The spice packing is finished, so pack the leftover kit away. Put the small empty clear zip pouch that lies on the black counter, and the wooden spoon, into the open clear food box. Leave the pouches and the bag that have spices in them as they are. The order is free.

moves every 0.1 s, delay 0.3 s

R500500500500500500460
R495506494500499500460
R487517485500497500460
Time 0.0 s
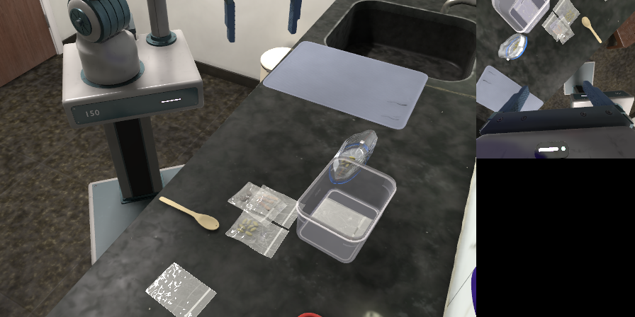C543 R511594438499600500404499471110e437518482

R480527476500493500460
R476532470500489500500
R474535468500486500500
R473536468500485500500
R474536468499484500500
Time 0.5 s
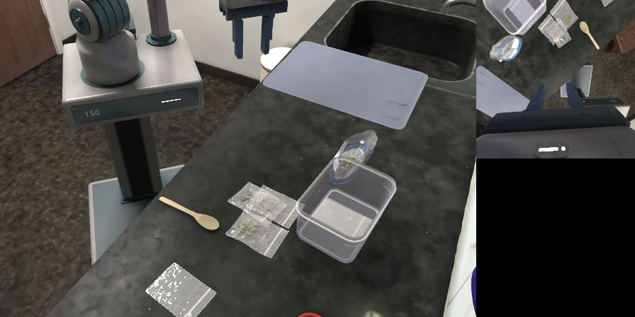C543 R503605429499600500408499462041e437518479

R474537469499484500500
R474537469499485500500
R474537469500485500500
R474538470500485500500
R475540470500485500500
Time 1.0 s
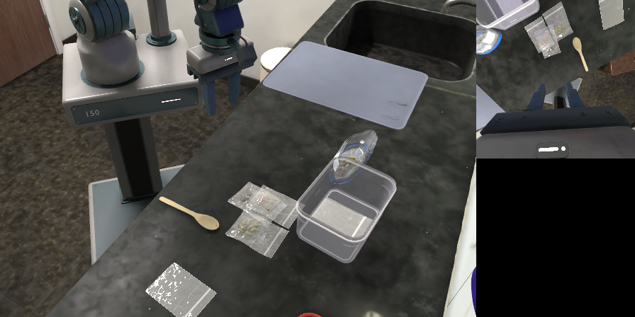C543 R489624412500600500422500437041e440521469

R477541472499485500500
R478542474499485500500
R482540479500489500500
R487537485500494500500
R493526492
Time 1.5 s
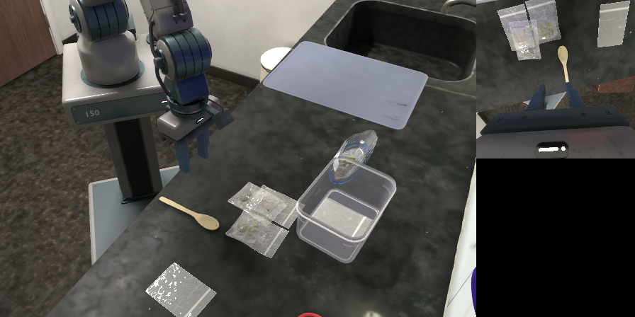C543 R477646397500600500442500418041e442528453

R497511497
hold
hold
R501502500
R502510500
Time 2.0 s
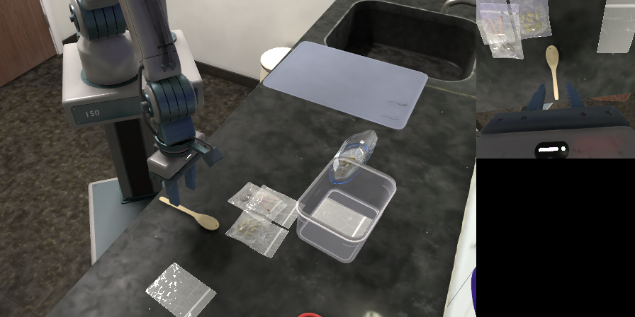C543 R473657393500600500447500415041e444534445

R502520500
R502528500
R501529500
R501523500
R500515500
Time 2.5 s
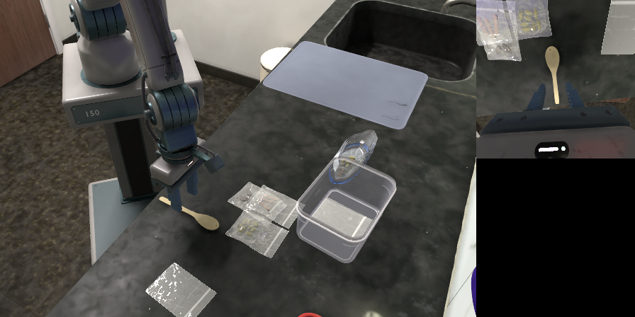C543 R474664393500600500447500415041e446537441

R500507500
hold
hold
R500501500499500500460
hold
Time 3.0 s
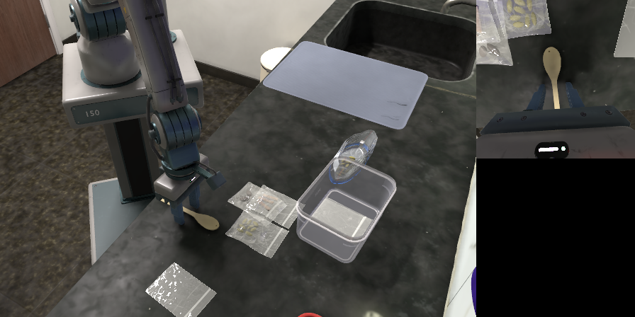C543 R474671393500600500447500415041e448541437

R500501500500500500500
hold
hold
hold
hold
hold
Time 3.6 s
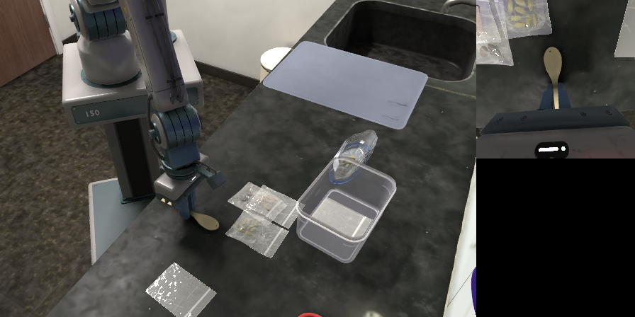C543 R474671393500600500447500415009e448541437

R500485499
R502468499500498500500
R508454500500491500500
R515451500500483500500
R526454498500476500500
R536461497500472500500
R545471496500470500500
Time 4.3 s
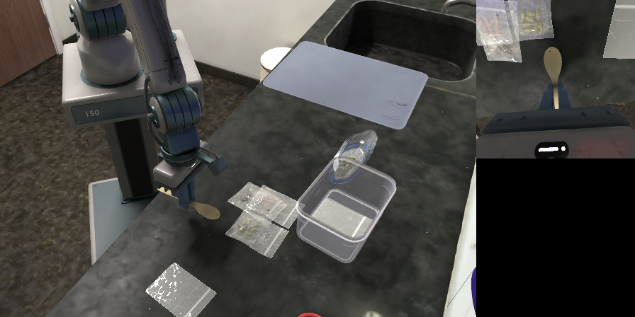C543 R476657393500600500454500411009e444533445

R550481496500470500500e517510495
R553490495500471500500
R555495495500471500500
R555499495500470500500
R555500496500470500500
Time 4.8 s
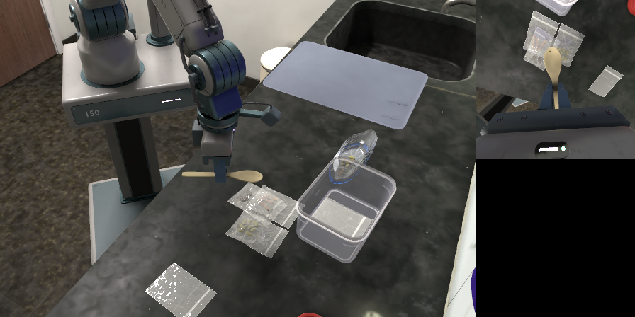C543 R498641391500600500505500400009e449536445

R555501496499471500500
R555502496499471499500
R554503495500471499500
R553503495500474500500
R547506496500483500500
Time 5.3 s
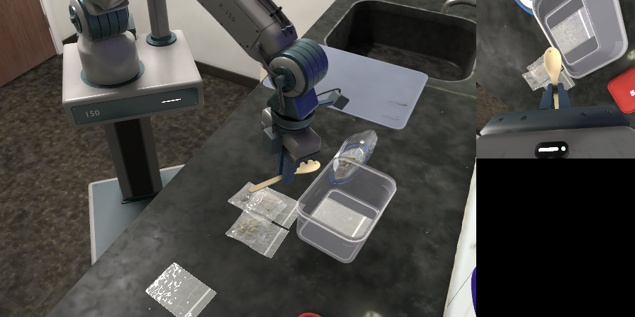C543 R528640388499600500557500418009e464551437

R537507497499492499500
R520505498499497499500
R506501499
hold
hold
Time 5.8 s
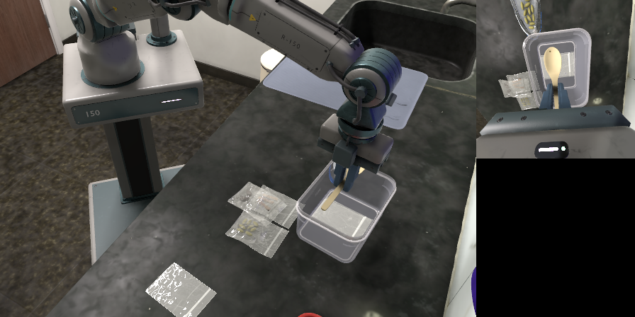C543 R551643386500600500580500441009e479572434

hold
hold
R500512501
R501525502
R501536502500499500500
R500540501
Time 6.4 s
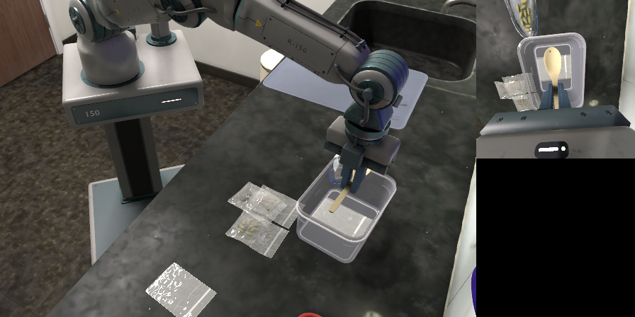C543 R552643386500600500580500441009e479572434

R499541501
R500537500
R500527500
R500517500
R500507500
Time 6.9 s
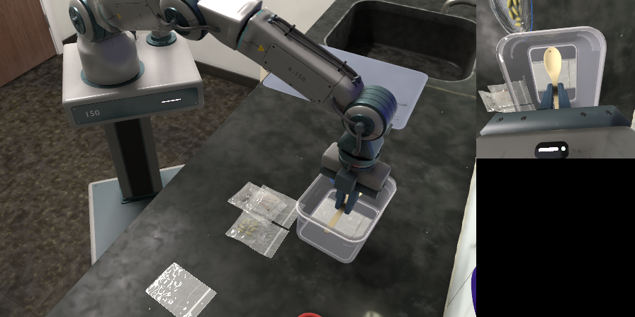C543 R552663387500600500581500441009e481580432

R500503500
hold
hold
R499499500500500500527
hold
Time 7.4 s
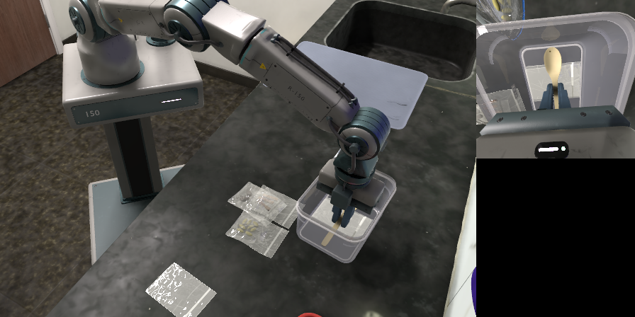C543 R552670387500600500581500441009e482582431

hold
R500500500
hold
hold
R500483500
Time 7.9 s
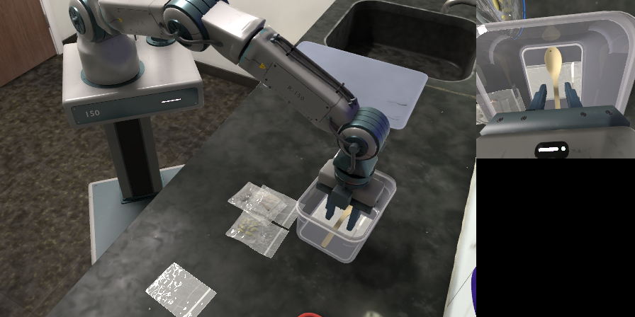C543 R552670387500600500581500441036e482582431

R500465500
R499451500
R495448498
R484452492
R470462485
R458480479500501500500
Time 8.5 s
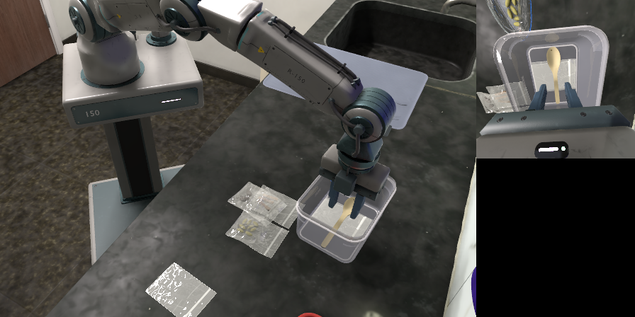C543 R552654387500600500581500441036e479573433

R452496476
R450505475
R449506474
R449506474
R450506475500501500500
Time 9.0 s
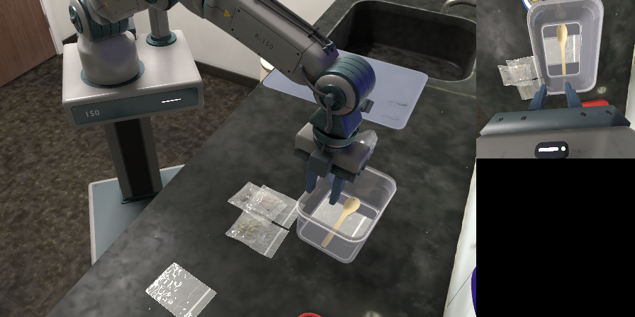C543 R533642377500600500580500441036e464560429

R450507475
R450507475
R449508475
R450509475
R450511475500501501500
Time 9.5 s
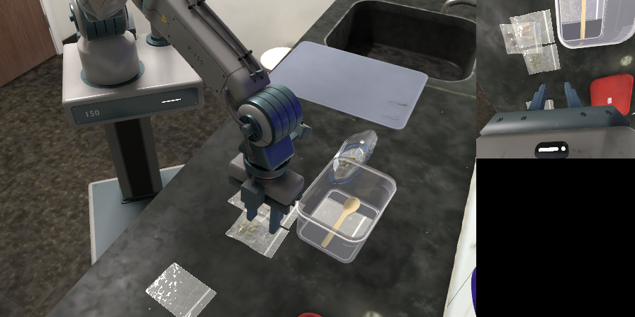C543 R506646364501600500580499440036e448555424

R452514476
R461518480
R471520485
R485514493
R495505498
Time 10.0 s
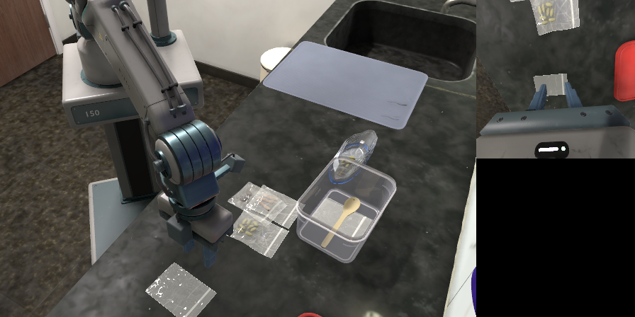C543 R480652351500600500580500439036e436557418

hold
hold
R502514500
R504527500
R503532500
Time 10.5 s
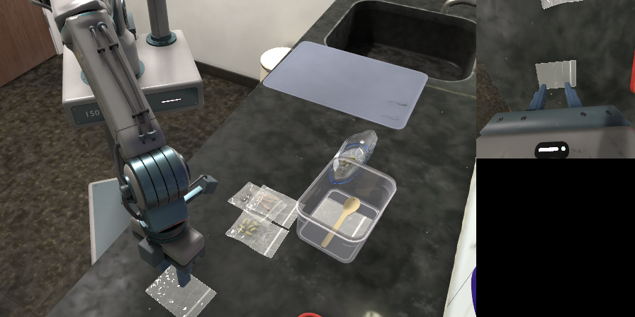C543 R474656348500600500580500439036e434559416

R501527499
R500520500
R500514500
R500507500
hold
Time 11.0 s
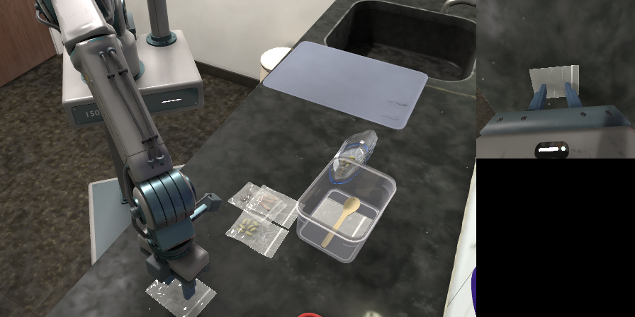C543 R475669348500600500580500439036e436566412

hold
R499503500500500500490
R499503500500500500490
R500503500500500500490
R500503500500500500490
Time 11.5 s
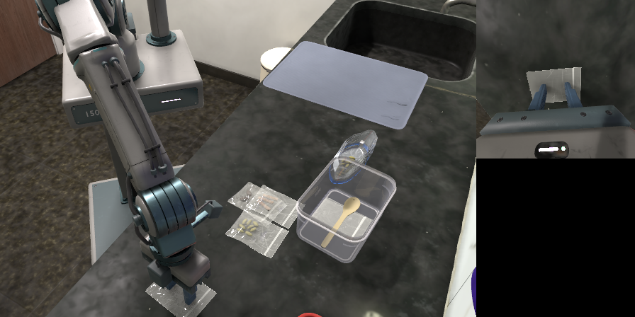C543 R476671348500600500580500439034e436567412

R500503500500500500492
R499503500500500500492
R499503500500500500495
hold
hold
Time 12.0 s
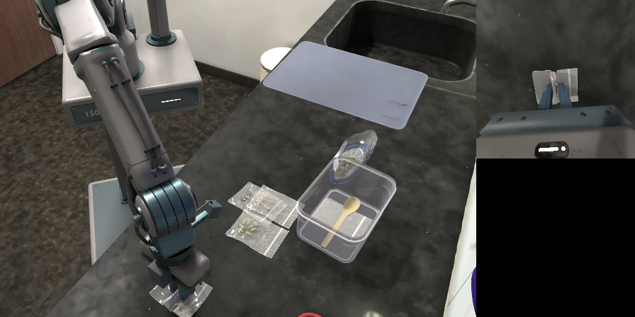C543 R476671348500600500580500439007e436567412

hold
R500487500
R502470501
R506455503
R511450506
R520452510
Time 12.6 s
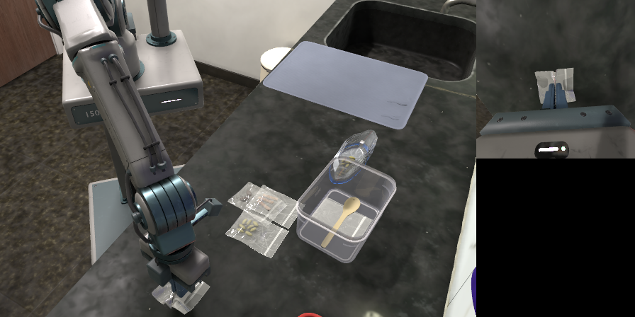C543 R476665348500600500580500439002e436564414

R527457514
R536466518
R542475521
R546485524
R547492525
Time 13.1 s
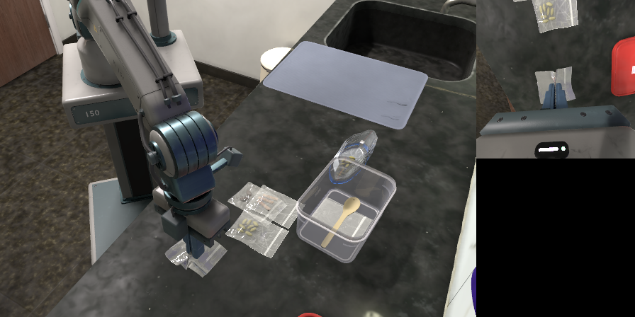C543 R487642354500600500580500439002e440554422

R548497525
R548499524
R549500524500500499500
R548501525
R548502525
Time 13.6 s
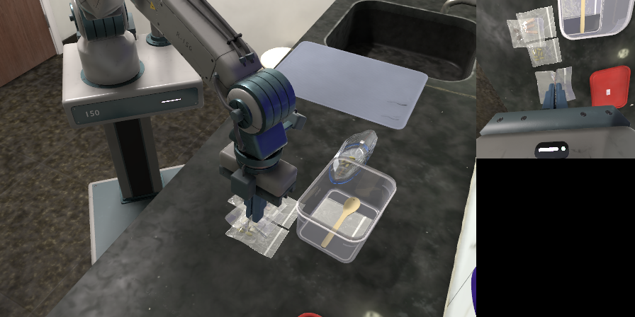C543 R513637367499600500580500439002e453554427

R548501525
R548502525
R547503524
R541506521
R532508517
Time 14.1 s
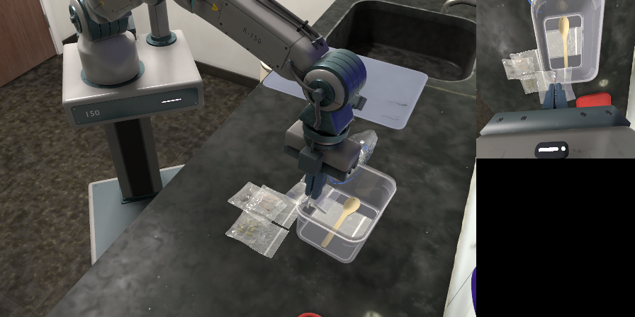C543 R538638380500600500579500439002e469562431

R518505509
hold
hold
R499500500
hold
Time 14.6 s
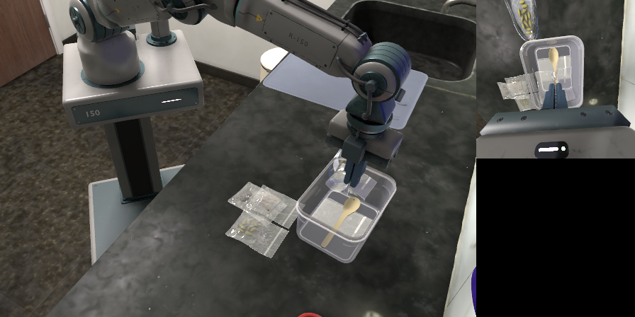C543 R552641387500600500579500439002e479571434

R500504500
R500514500
R499527500
R499537499
R500540499
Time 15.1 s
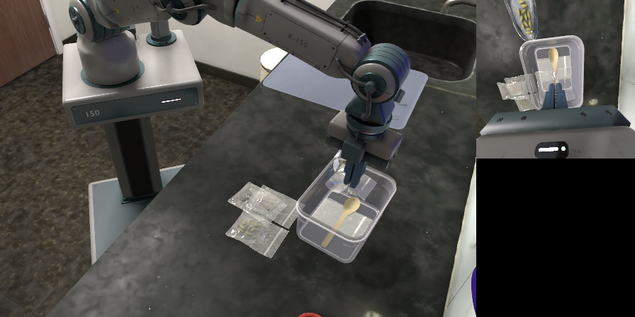C543 R552643387500600500579500439002e479571434

R500540500
R500534500
R499525500
R500515500
R500507500
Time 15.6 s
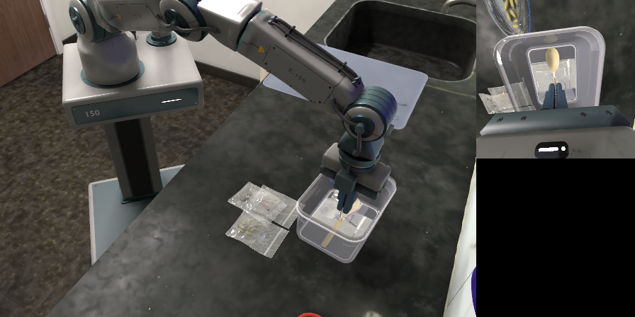C543 R552663387500600500579500439002e481579432

hold
hold
hold
hold
R500499500500500500540
R500499500500500500540
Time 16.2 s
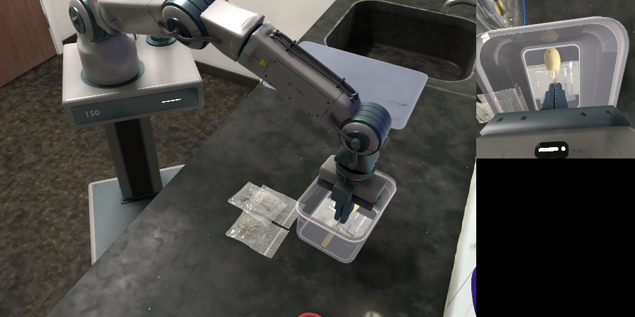C543 R552667387500600500579500439002e481581431

R500500500500500500540
R500500500500500500514
hold
hold
R499495500
R499484500
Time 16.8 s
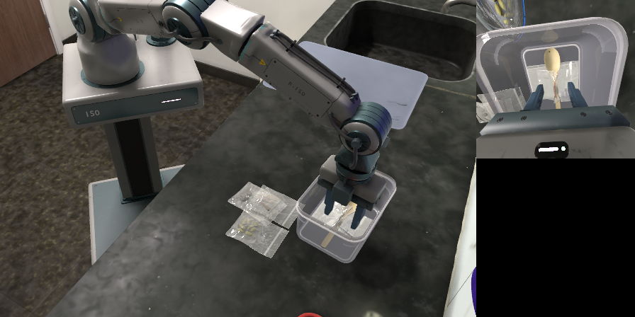C543 R552667387500600500579500439048e481581431

R500471500
R500461500
R500456500
R499454501
R497454503
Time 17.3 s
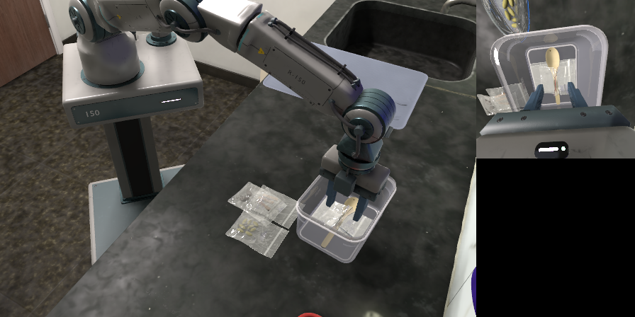C543 R552656387500600500579500439048e480576432

R492457507
R487462511
R485471513
R486482512
R492492506
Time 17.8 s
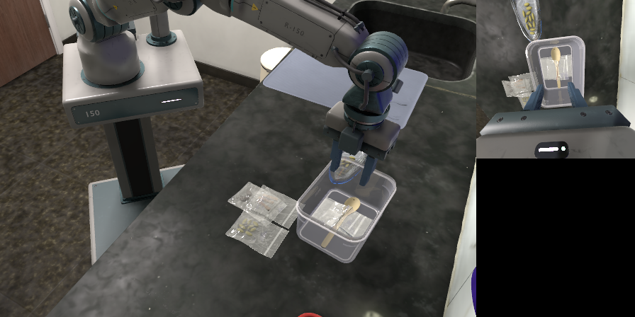C543 R549633390500600500580500439048e475563436

hold
R500501500
hold
hold
hold
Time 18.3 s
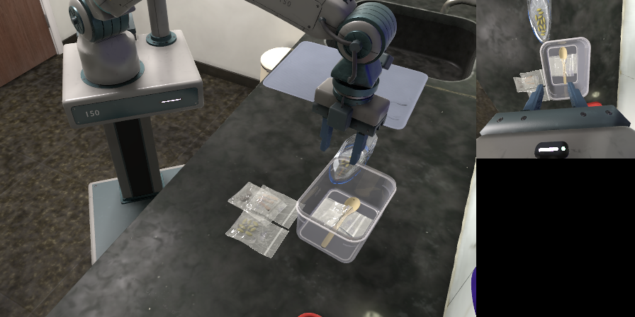C543 R546628393500600500579500439048e471556438

hold
hold
hold
hold
hold
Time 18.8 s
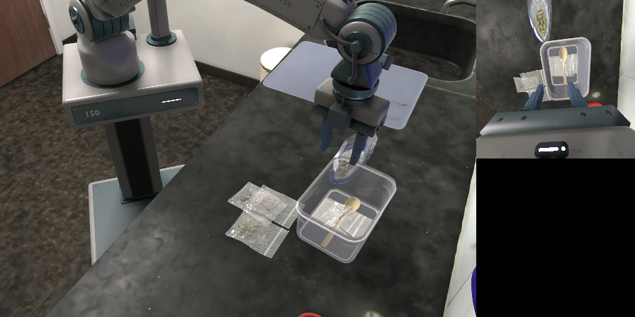C543 R546628393500600500580500439048e471556438

hold
hold
hold
hold
hold
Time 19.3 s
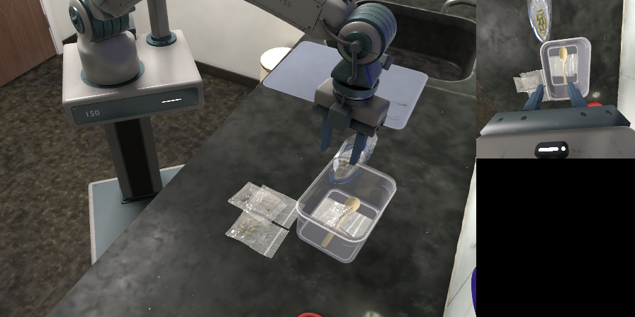C543 R546629393500600500580500439048e471556438

done
